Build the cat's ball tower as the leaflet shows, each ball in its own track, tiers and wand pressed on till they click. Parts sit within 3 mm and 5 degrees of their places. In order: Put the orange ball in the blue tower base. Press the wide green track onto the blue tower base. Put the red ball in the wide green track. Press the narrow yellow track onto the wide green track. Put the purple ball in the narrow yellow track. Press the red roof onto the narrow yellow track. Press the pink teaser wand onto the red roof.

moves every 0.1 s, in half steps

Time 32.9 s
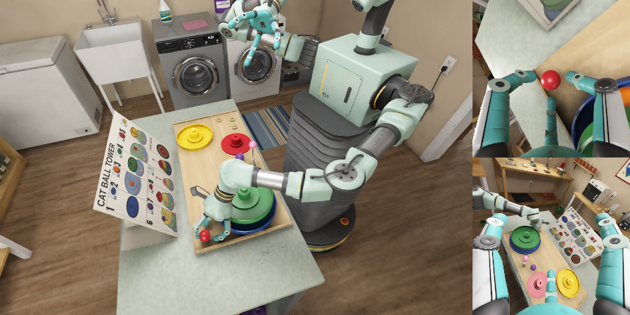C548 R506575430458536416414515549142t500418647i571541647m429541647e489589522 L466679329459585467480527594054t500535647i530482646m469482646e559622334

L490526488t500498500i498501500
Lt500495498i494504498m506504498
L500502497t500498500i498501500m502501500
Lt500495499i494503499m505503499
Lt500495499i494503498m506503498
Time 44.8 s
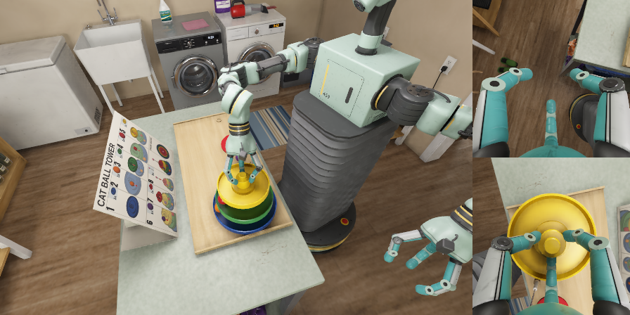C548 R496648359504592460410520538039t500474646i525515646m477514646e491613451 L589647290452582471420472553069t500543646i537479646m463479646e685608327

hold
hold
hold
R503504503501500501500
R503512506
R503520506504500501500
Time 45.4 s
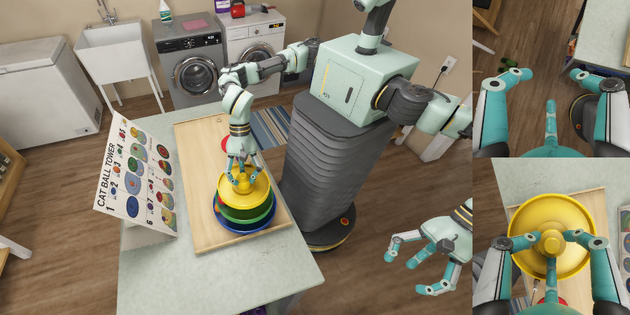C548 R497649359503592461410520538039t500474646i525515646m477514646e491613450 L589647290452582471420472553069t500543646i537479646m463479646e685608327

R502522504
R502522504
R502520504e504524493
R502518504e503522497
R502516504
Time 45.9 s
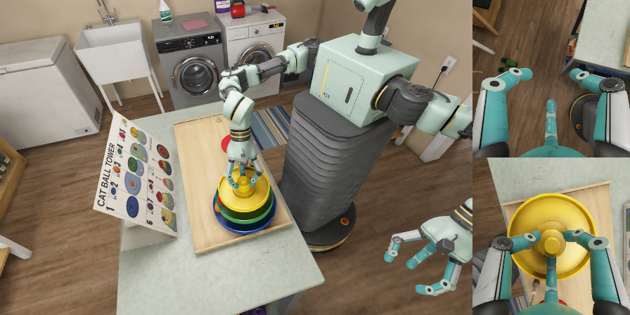C548 R497653359503592462410519538039t500474646i525515646m477514645e491616450 L589647290452582471420472553069t500543646i537479646m463479646e685608327

hold
hold
R500502503
R501496501500500500500
R501494501
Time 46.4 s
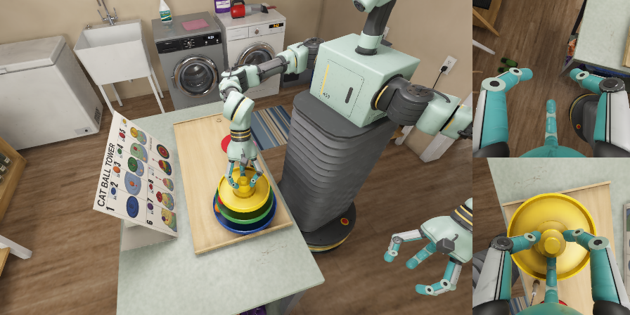C548 R497654359503592462410519539039t500474646i525514646m477514646e491616450 L589647290452582471420472553069t500543646i537479646m463479646e684608327

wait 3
R500496503t500512495i484489492m516491493
R500498503t500499500i500499500m501500500
Rt500498500i501501500m499501500
R502500504t500498500i502501500m498501500
R503502503t500497500i503501500m497502500
R502500504t500500499i500499500m500500499
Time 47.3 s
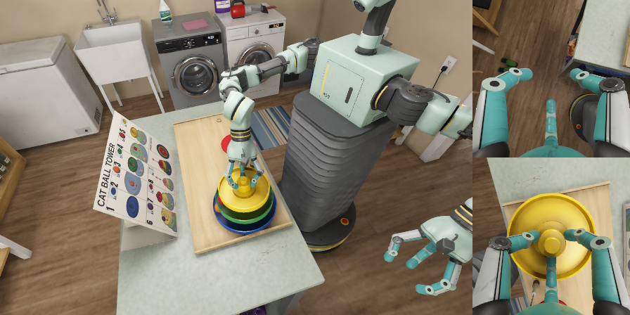C548 R497654359503592462410519538045t500471646i527516646m474516646e491616450 L589647290452582471420472553069t500543646i537479646m463479646e685608327

R500480506t500491500i507504500m492504500
R500456511t500495500i503502500m496502500
R499434521500504497500t500488501i509505500m490505501
R497430533501510496500
R493446551500522492500
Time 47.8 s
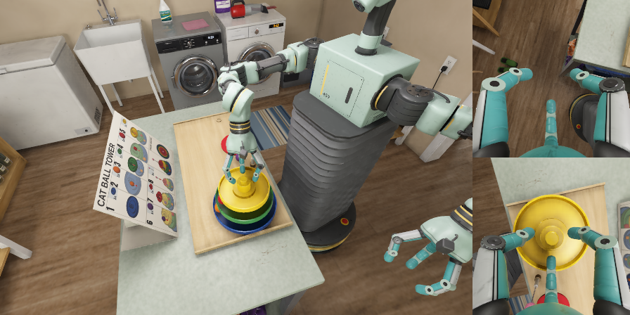C548 R497646361503592462410519540064t500460646i535520646m466520646e490611452 L589647290452582471420472553069t500543646i537479646m463479646e685608327

R489468570500532489500t500498500i502501500m498501500
R486494591500538486500e471524574 Le496500496
R485512609500542483500t500501500i499500500m501499500
R485528621500542483500m501500500
R485540629501542484500
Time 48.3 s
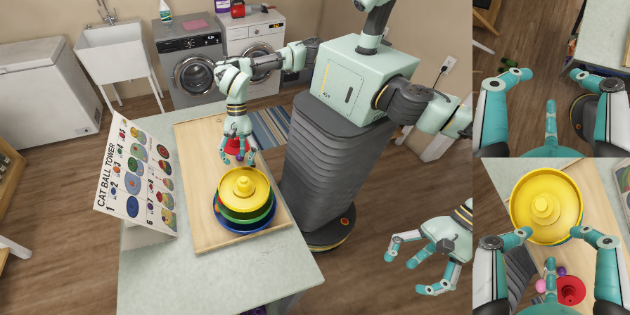C548 R494645379502592461425527561067t500458646i536521646m464521647e484615468 L589647290452582471420472553069t500543646i537479646m463479646e685608327

R488548632501540484500
R490556630501540484500m501499500
R492560628501540484500m500499500e501568619
R494566623501540484500
R499570612501542484500
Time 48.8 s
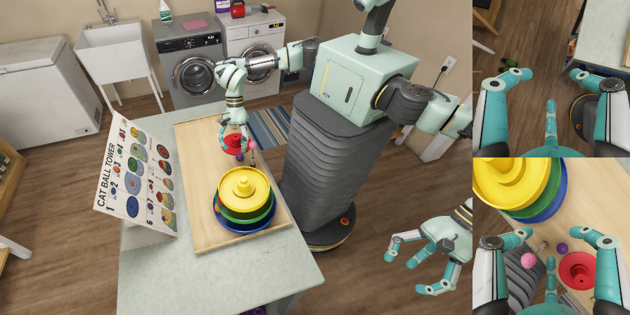C548 R491655402501592460446534577067t500458646i536521646m464520647e483627492 L589647290452582471420472553069t500543646i537479646m463479646e685608327

R503572596501542484500
R512568572500536486500m500501500
R516562548500530489500
R513542526
R507522513501510496500
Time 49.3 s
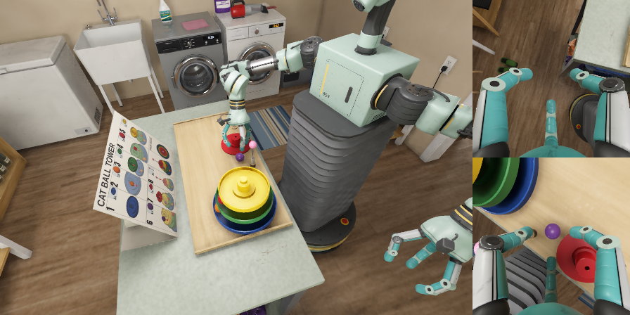C548 R493668417499592460471538588067t500458646i536521646m465521647e487638507 L589647290452582471420472553069t500543646i537479646m463479646e685608327

hold
hold
hold
R502498504
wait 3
R500498503
hold
hold
R500514497t500501500i499499500m502499500
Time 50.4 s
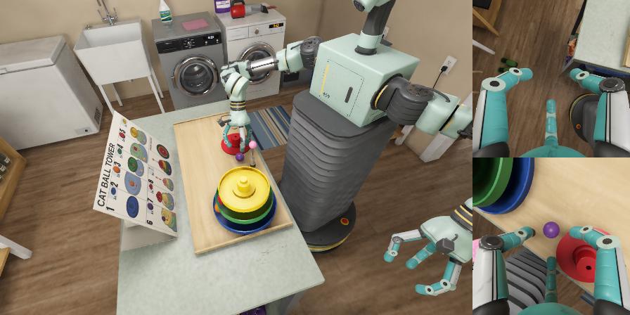C548 R493670418500592461474537589067t500458646i536521646m465521647e487639507 L589647290452582471420472553069t500543646i537479646m463479646e685608327

R500530489t500505499i494496499m506496499
R500544483t500505500i496498500m504497500
R499548480i496498500m504497500
R501546482t500504501i497498501m504498501
R501542484t500504500i497498500m504498500
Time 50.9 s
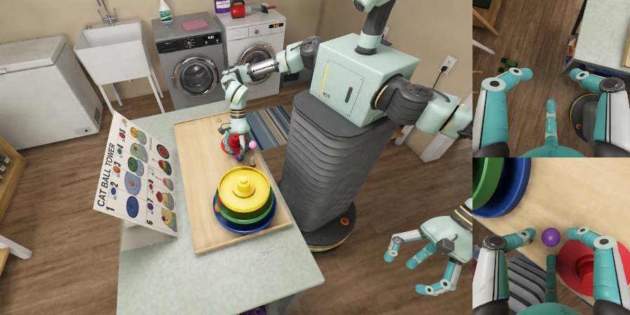C548 R493678415500592461474537589055t500464646i531518646m470517647e488643505 L589647290452582471420472553069t500543646i537479646m463479646e685608327

R501528490t500505500i496498500
Rt500502499m503498499
R500504500t500505499i493496498m508496498
Rt500504500i496498500m504498500
Ri497498501m503498501
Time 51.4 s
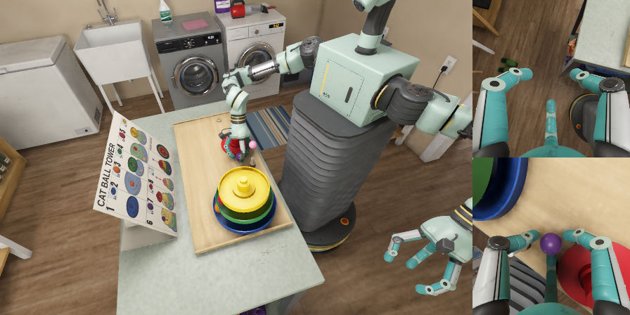C548 R493682413500592461474537589041t500470646i525514645m477514645e489646504 L589647290452582471420472553069t500543646i537479646m463479646e685608327

Rt500503501i498499501m502499501
Rt500504501i497498501m503498501
Rt500504500i496497500m504497500
Rt500499500i500499500m504497500
Rm505497500
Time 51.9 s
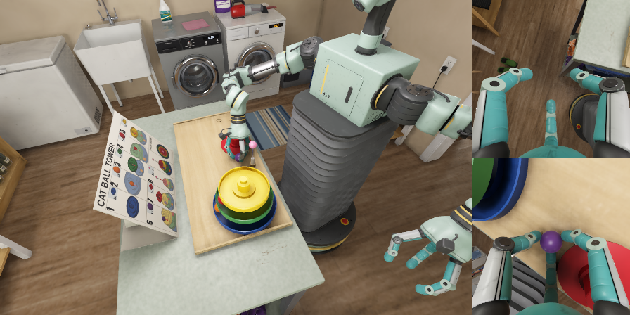C548 R493682413499592461474538589035t500473647i523514647m480511647e489646504 L589647290452582471420472553069t500543646i537479646m463479646e685608327

Rt500503499i497498499m502499499
Rt500508498i492496498m505498498
Ri491496497m506497497
hold
Ri493495497m506496497
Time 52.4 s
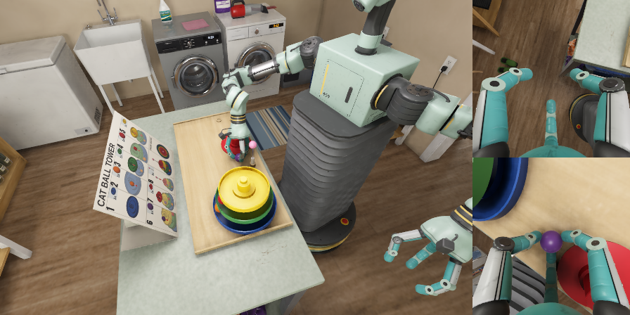C548 R493682413500592461474538589034t500474647i523514647m481511647e489646504 L589647290452582471420472553069t500543646i537479646m463479646e685608327

hold
R497486503
R494466503
R486438492499500499500
R479416472497502497500
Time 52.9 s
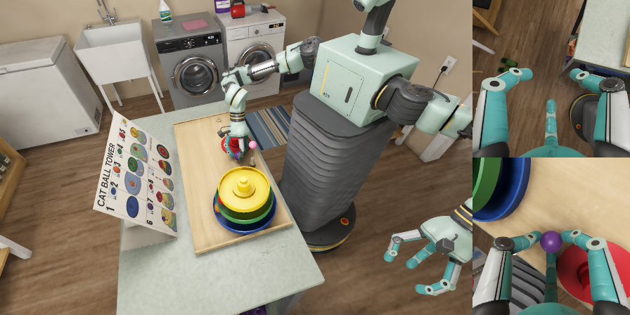C548 R492678413500592461474538589033t500474647i523513647m481511647e488643504 L589647290452582471420472553069t500543646i537479646m463479646e685608327

R476402447497504494500e477450437
R481398427496504493500e479448414
R488400411497504494500e483446399
R494404401496504496500m506498497
R503410395496504496500
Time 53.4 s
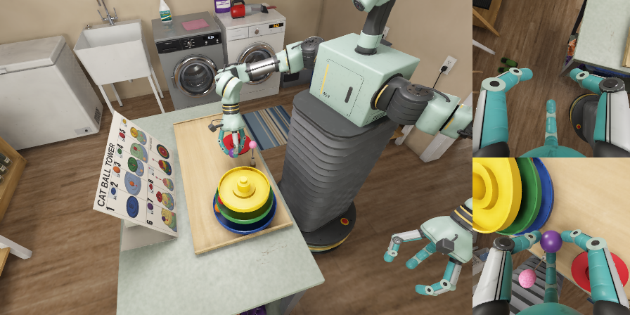C548 R488659398502591459477541589033t500474647i523513647m481511646e484632488 L589647289452582471420472553069t500543646i537479646m463479646e685608327

R510416391496504496500
R514422386496504496500
R516428384496504496500
R521438379496504496500
R523446376496504496500
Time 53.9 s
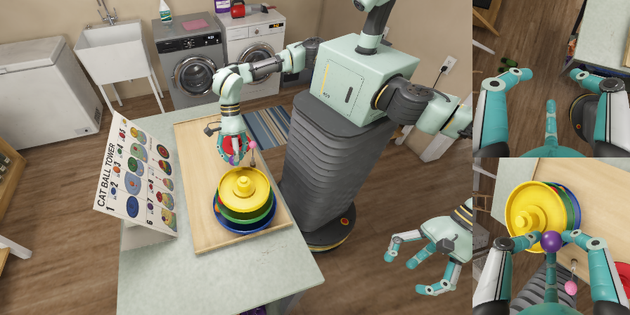C548 R490644375504590457481543588033t500474647i523513647m481511646e486621465 L589647290452582471420472553069t500543646i537479646m463479646e685608327

R528462375496506496500e547468377
R532482373496506496500t500507498i491494497m507497498e556480380
R531512383494506495500i490494496m508496498e558504392
R527546402494506495500m508496497e553526415
R519566430e544546439
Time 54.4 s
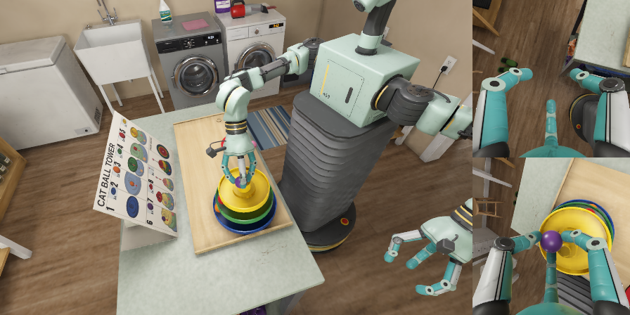C548 R496643350506589455486546588033t500474647i523514647m482511647e496617442 L589647289452582471420472553069t500543646i537479646m463479646e685608327

R512570461e527548468
R505562483i491494496m506497497
R503552494t500505498i492495497m505498498
R503538500499500499500
R503522503
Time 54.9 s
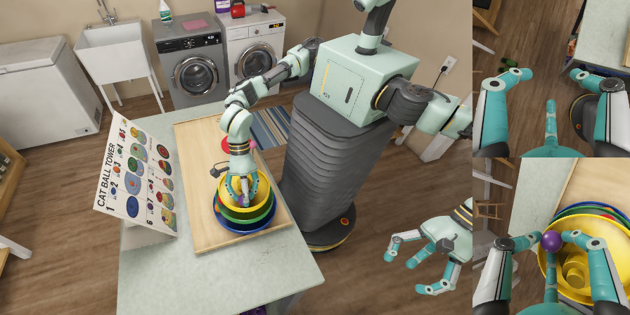C548 R497655344506588453488547587033t500474647i523514647m481511646e499625439 L589647290452582471420472553069t500543646i537479646m463479646e685608327

hold
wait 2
R500498503
hold
Rt500504499i494496498m504498499
Rt500501500i498499500m501499500
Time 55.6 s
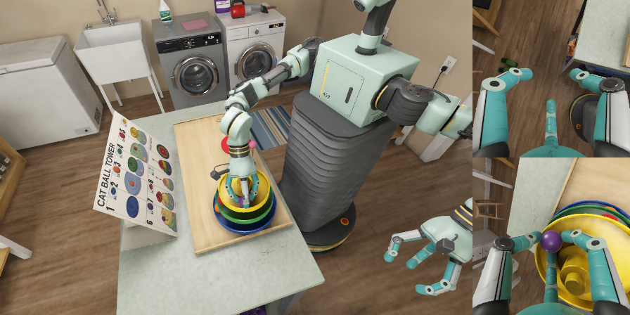C548 R497657344507588453488547587033t500474647i523514647m481511646e499627439 L589647290452582471420472553069t500543646i537479646m463479646e685608327

Rt500499500i501500500m499500500
Rt500498500i502501500m498501500
Rt500497500i503502500m497502500
Rt500496500i504502500m496503500
Rt500496500m493504500
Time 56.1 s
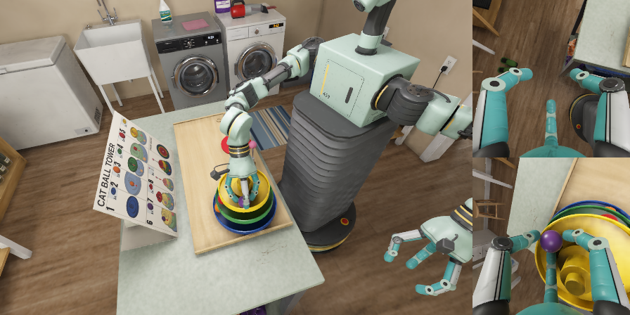C548 R497657344507588453488547587039t500471647i525515647m479512647e499626439 L589647290452582471420472553069t500543646i537479646m463479646e685608327

hold
hold
hold
R502494504t500497500i502501500m497502500
R500476511i503501500m497502500
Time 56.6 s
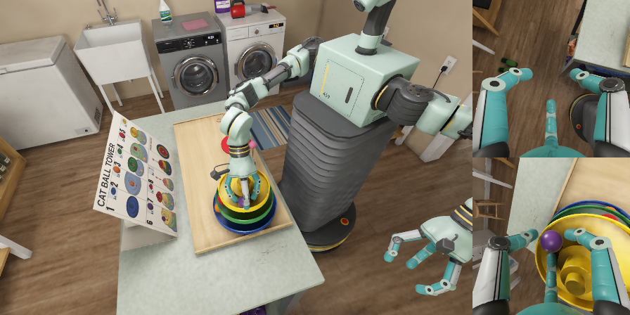C548 R497657344507588453488547587050t500467647i528517647m472517647e499626439 L589647290452582471420472553069t500543646i537479646m463479646e685608327

R499456521
R501432531500494503500t500498499i502501499m498501499
R504420545500486506500t500497499i502501499m497501499
R502426571499476510500m498501500
R499442600499468513500t500497500i503502500m497502500e455476573
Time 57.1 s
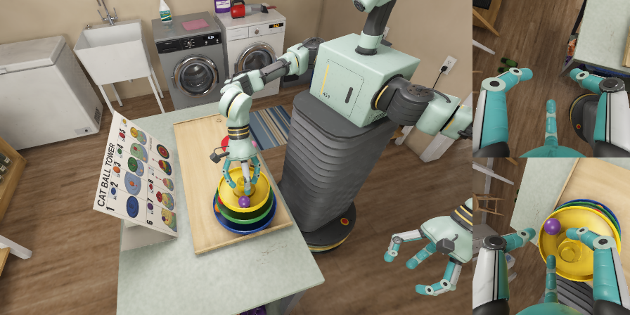C548 R497645351507588453481547586057t500463646i531518647m468518646e495619444 L589647290452582471420472553069t500543646i537479646m463479646e685608327

R492466625499466513500e450498596
R491486637499466513500t500498500i503502500m498501500
R489502643500470511500i502501500
R487512645500472511500t500498500i502501500m498501500
R486518643500472511500
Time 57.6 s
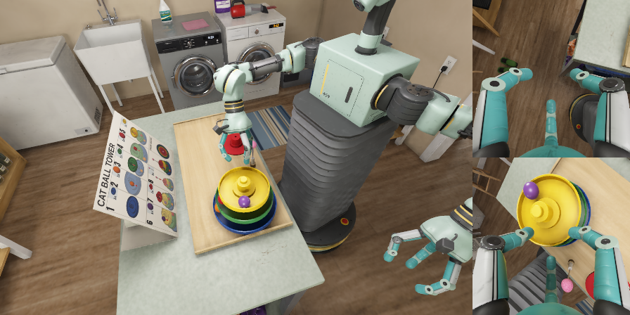C548 R495643379509589454457545578064t500460646i535520647m466520646e485621467 L589647290452582471420472553069t500543646i537479646m463479646e685608327

R486524643502472510500t500498500i502501500m498501500
R484528642500474508500e488530629
R484530642500474508500t500498500i502501500m498501500
R484534639500474508500
R484536639500474511500t500498500i502501500m498501500
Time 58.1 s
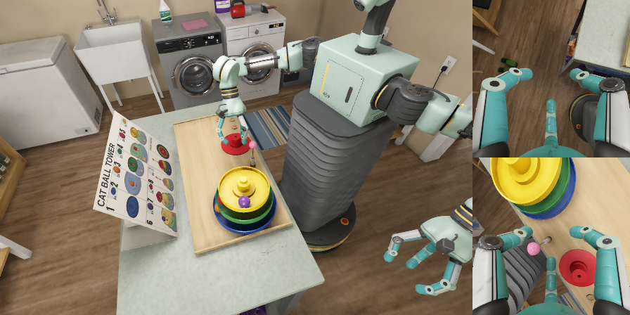C548 R492648404511589456442542570068t500458646i536521647m464521646e482626494 L589647290452582471420472553069t500543646i537479646m463479646e685608327

R486540638500472511500
R487544636500470511500
R485550632500468511500
R488554623500466514500
R490554601499470513500
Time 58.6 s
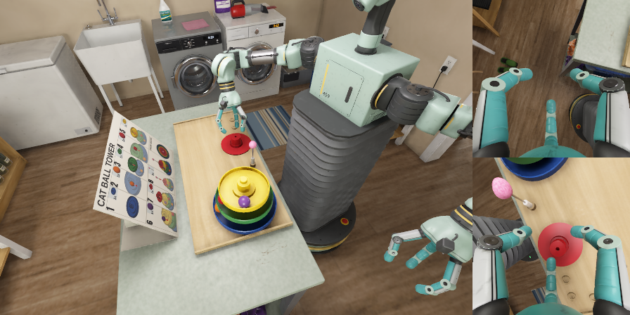C548 R488659433512590458424535554070t500457646i538522647m463522646e488628521 L589647290452582471420472553069t500543646i537479646m463479646e685608327

R494548577500474511500
R497532547
hold
R500506508
hold
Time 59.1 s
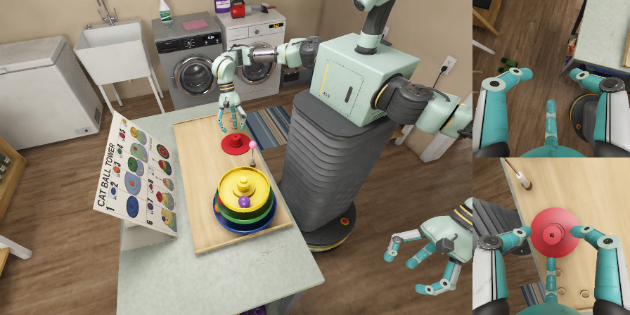C548 R488664440512591459418532547070t500457646i538522646m463522646e492629531 L589647290452582471420472553069t500543646i537479646m463479646e684608327

hold
hold
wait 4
R503516497500498500500t500502500i497498500m502499500
R505534494t500507499i491495498m509495498
R508548491t500502500i497498500m503498500
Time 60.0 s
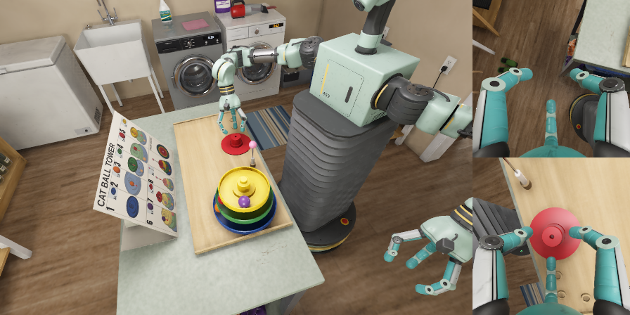C548 R488668439513591460418532547061t500460646i533519646m467519645e492630530 L589647290452582471420472553069t500543646i537479646m463479646e685608327

R507552493t500510498i488493497m512493497
R507552493t500501501i500500501m500500501
R505546494t500506499i493496499m507496499
R503532497t500498501i504503502m496502502
hold
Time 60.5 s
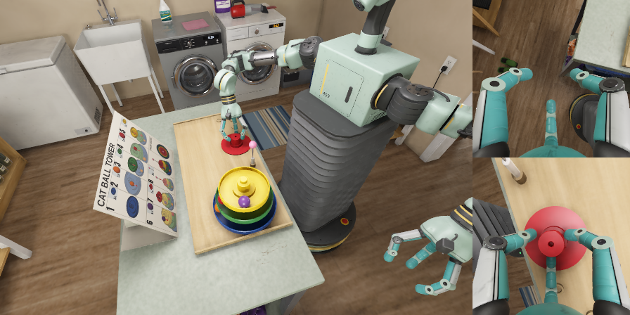C548 R489677438513591460418532547052t500465646i529517646m471517646e493636530 L589647290452582471420472553069t500543646i537479646m463479646e685608327

Rt500497501
R501500501t500503500i496498500m503498500
Rt500504500i496497500m504498500
Ri495497500
Rt500504500i496497500m504498500
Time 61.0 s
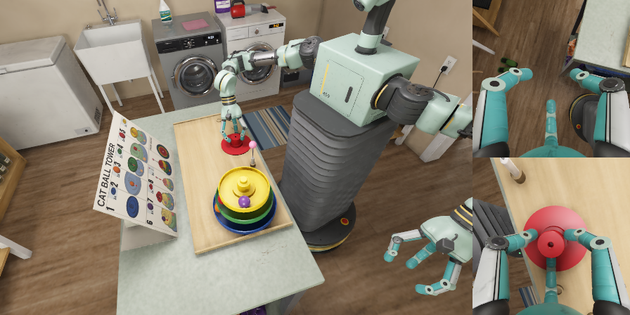C548 R489677438513591460418532547049t500467646i527516647m472516646e493636530 L589647290452582471420472553069t500543646i537479646m463479646e685608327

Rt500504500i496497500m504498500
Rt500504500i495497500m504498500
Rt500504500i495497500m501499500
Rt500504499i493496498m506497498
Rt500513495i482490491m519489492
Rt500522490i471483482m529483483
Rt500525488i469482480m531482481
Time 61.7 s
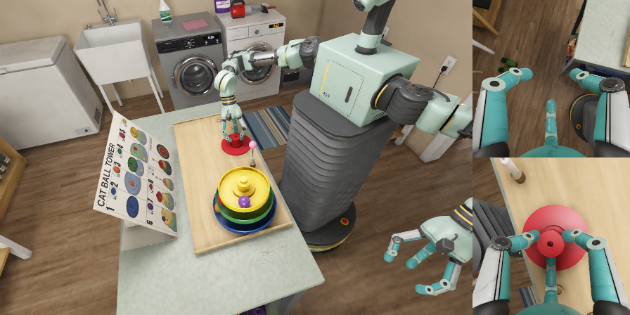C548 R489677438513591460418532547039t500471646i523513646m476514646e493636530 L589647290452582471420472553069t500543646i537479646m463479646e685608327

Rt500524489m530483482
hold
hold
R496480499
R490458493e490492485
R478432474500502500500e476478461
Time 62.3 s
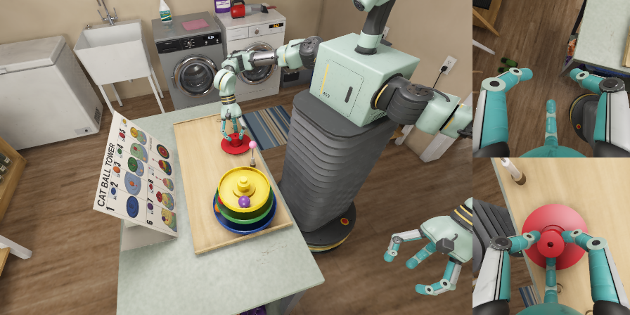C548 R488676438513591460418532547038t500472645i523513646m476513646e493635529 L589647290452582471420472553069t500543646i537479646m463479646e685608327

R472416454501506499500
R467404430501508499500
R472402413501510499500
R480404399501510501500
R488410390501508501500
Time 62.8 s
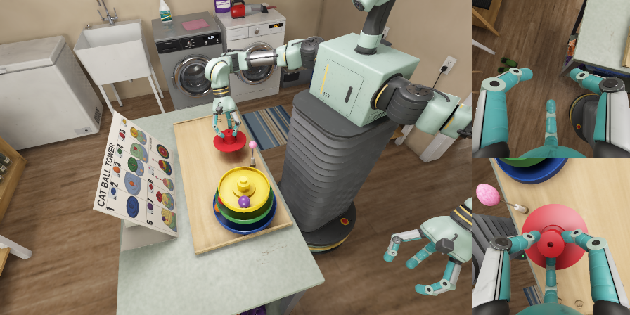C548 R482658424512591460420532551038t500472645i523513646m476513646e485627513 L589647290452582471420472553069t500543646i537479646m463479646e684608327

R497414384501508501500
R505420381501508501500
R512426379501508501500
R518430376501508501500
R525436375501508501500e509450363
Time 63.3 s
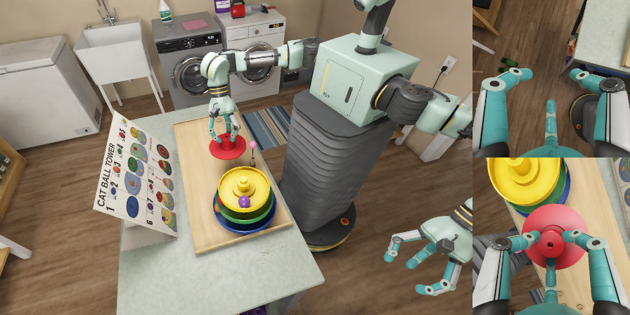C548 R483643399509592461423531556038t500472645i523513646m476513646e481616487 L589647290452582471420472553069t500543646i537479646m463479646e685608327

R532442373501510501500e519456364
R537450373501510501500i471482482m531485483
R543456373501510501500
R549468376501510501500
R553482380500510503500
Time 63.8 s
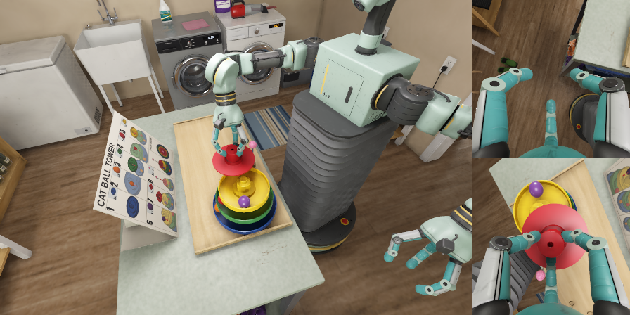C548 R489634376507592462426530561038t500472645i523513646m476514646e487606460 L589647290452582471420472553069t500543646i537479646m463479646e685608327

R548502405499510501500
R539518432499508501500
R523520464
hold
hold
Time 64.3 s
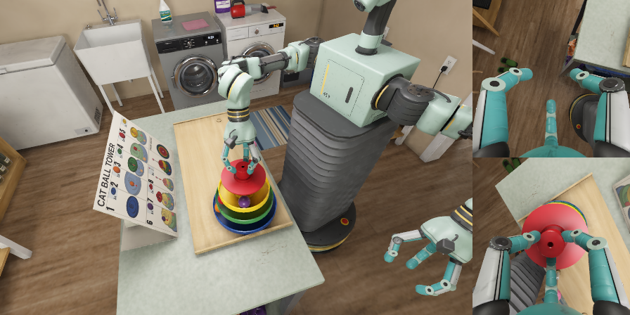C548 R497636359504593463430529565038t500472645i523513646m476514646e493606448 L589647290452582471420472553069t500543646i537479646m463479646e685608327

hold
R503496503500500500500
hold
hold
R502504504
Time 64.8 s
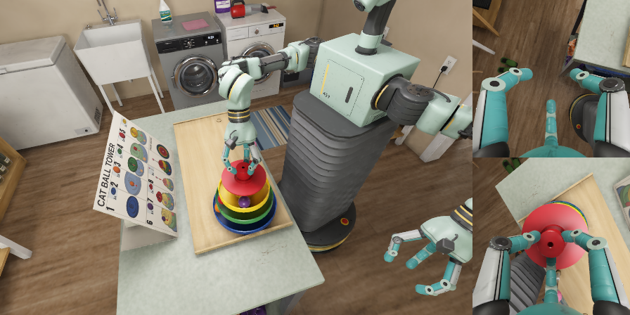C548 R497636359504593463430529565038t500472645i523513646m476514646e493606447 L589647290452582471420472553069t500543646i537479646m463479646e685608327

R500514506503500500500
R500522506e503520494
R499522504
R500522503
R503520503
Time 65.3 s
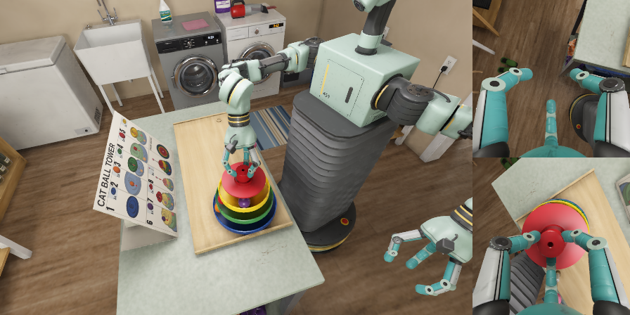C548 R497640359504593464430528565038t500472645i523513646m476514646e493609447 L589647290452582471420472553069t500543646i537479646m463479646e685608327

R502520504
R502516504
R502512504
hold
R500502503
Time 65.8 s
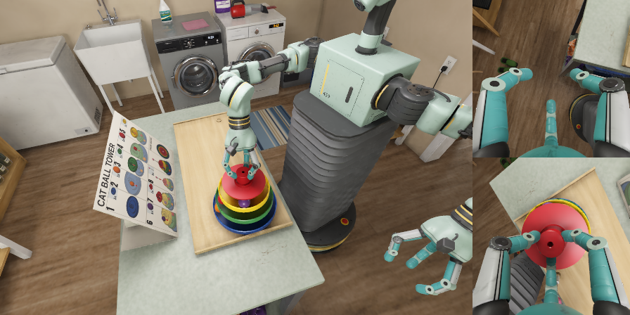C548 R497642359504593463430528565038t500472645i523513646m477513646e493610447 L589647290451582471420472553069t500543646i537479646m463479646e685608327

R501494501
hold
hold
R502494504
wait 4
R502496504t500512496i484490493m516491493
R502498504t500501500i499500500m501500500
Rt500498500i501501500m499501500
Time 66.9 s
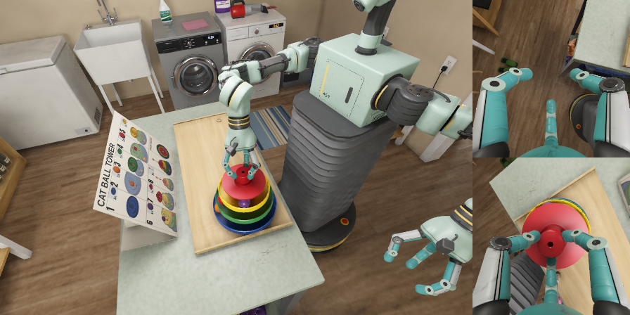C548 R497641359504593464430528565041t500471646i524514647m475514646e493610447 L589647290452582471420472553069t500543646i537479646m463479646e685608327

R500500503t500497500i502501500m498501500
R500502503t500497500i502501500m497501500
R500498503t500501500i499499500m501500500
R500480506t500492500i508505500m492504500
R502456513t500496500i505503500m496503500
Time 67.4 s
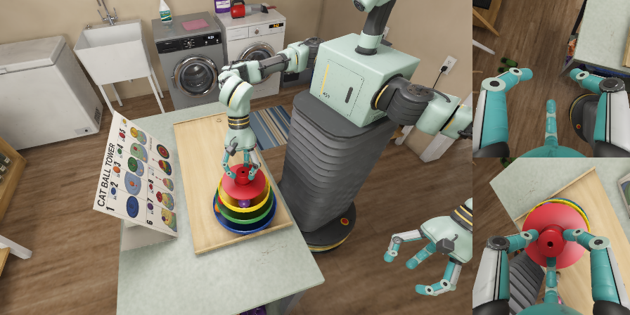C548 R497641359504593464430528565050t500466646i528516647m471517646e493610447 L589647290452582471420472553069t500543646i537479646m463479646e685608327

R504436525499496501500t500490501i511506500m490506500
R506432544497490503500t500497501i504502500m497502500
R511452573496480504500t500496501i504503500m496502500
R516480603495474506500t500499500i500501500m499500500e463516583
R519510623493470507500e458538603
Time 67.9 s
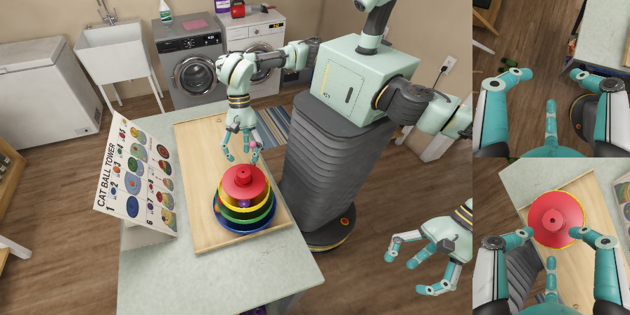C548 R498631369505592462424528558064t500460647i535520647m465520646e489604456 L589647290452582471420472553069t500543646i537479646m463479646e685608327

R519530631495472506500t500501500i499499500m501499500e461552611
R519542634495474506500t500505499i495497499m505497499
R521550632497474506500t500503500i498499500m502499500
R521558630497476506500t500505499i493496499m506497499
R519564625497476506500t500499500i500500501m500500501
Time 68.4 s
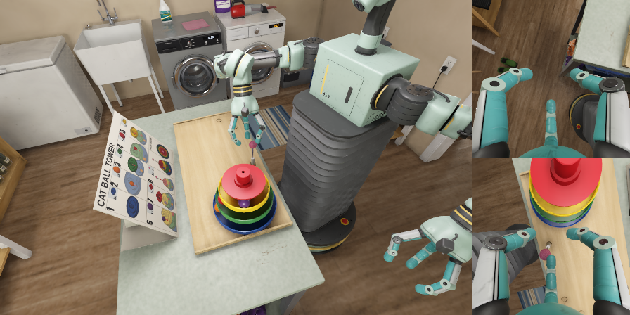C548 R501640394507591460413526542057t500463646i531518646m468518646e482615480 L589647290452582471420472553069t500543646i537479646m463479646e685608327

R515574621496476504500t500503499i496497499m504498499
R513582611495474506500t500499500i502501500m499501500
R508596593495472506500
R505602568495470506500t500499501m498501501e522574587
R500596535496476504500
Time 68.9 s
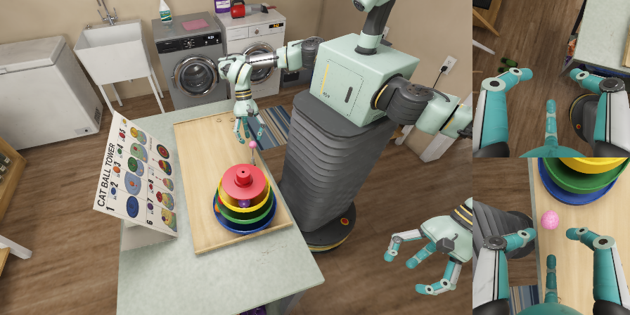C548 R504659415512590458405523523056t500464646i531518646m469518646e484628504 L589647290452582471420472553069t500543646i537479646m463479646e685608327

R497578509497482503500
R497550497
hold
R500508500499498501500
hold
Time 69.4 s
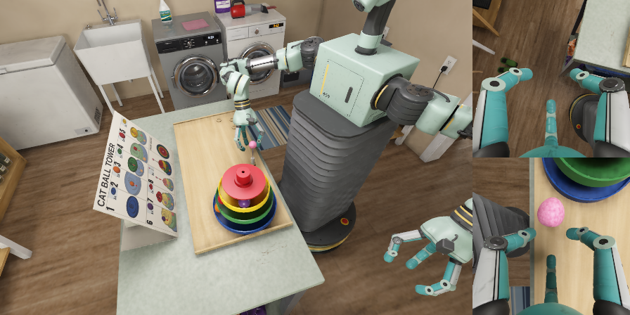C548 R503667415513590458404522517056t500464647i531518646m468518647e486635507 L589647290452582471420472553069t500543646i537479646m463479646e685608327

hold
hold
R507510487t500501499i499500500m502499499
R511522474501500501500t500506499i493496499m508495498
R516532463t500504500i498499500m503498500
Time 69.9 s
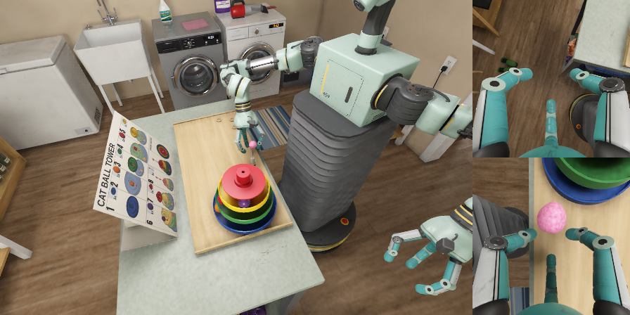C548 R504670413513590458404522517050t500467646i529517646m472516646e486636505 L589647290452582471420472553069t500543646i537479646m463479646e685608327

R516534460t500508501i497498501m503498501
R514534461500500500500t500504501i497498501m502499501
R512532467t500505500m504498500
R509522479i495497500m504497500
Rt500506498i494497498m506497498
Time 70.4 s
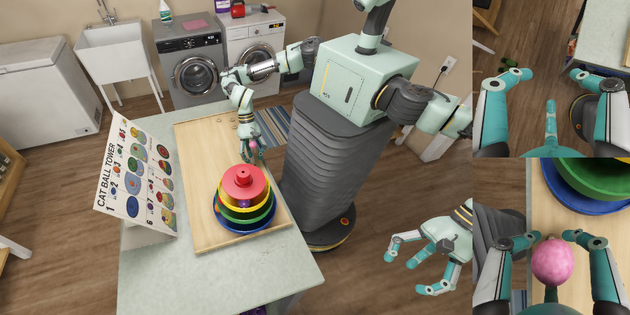C548 R506676406513590459404522517039t500473647i524514647m476514647e486640497 L589647290452582471420472553069t500543646i537479646m463479646e685608327

R503502497t500511496i488493495m512493495
Rt500502499i497498499m503499499
Rt500506498i491495497m508495497
Rt500499503i501500503m499501503
Rt500500502i500500502
